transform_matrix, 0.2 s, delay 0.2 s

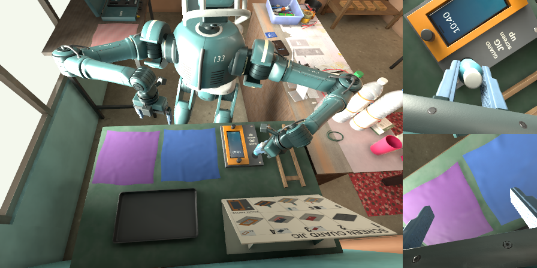R 323 -141 178, 0 0 -100, 0 100 0, 110. L 309 308 104, -16 -30 -94, -88 47 0, 29. Base. Camera 692 115 798, -48 -8 -87, -23 97 4
right matrix: -1.000 0.000 0.000 0.323 0.000 1.000 0.000 -0.141 0.000 0.000 -1.000 0.178; gripper: 0.110
left matrix: -0.443 -0.883 -0.157 0.309 -0.831 0.470 -0.299 0.308 0.338 -0.002 -0.941 0.104; gripper: 0.029
base: 0.000 0.000 0.000

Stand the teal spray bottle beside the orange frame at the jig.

left matrix: -0.440 -0.884 -0.157 0.308 -0.832 0.467 -0.299 0.309 0.338 -0.001 -0.941 0.087; gripper: 0.023
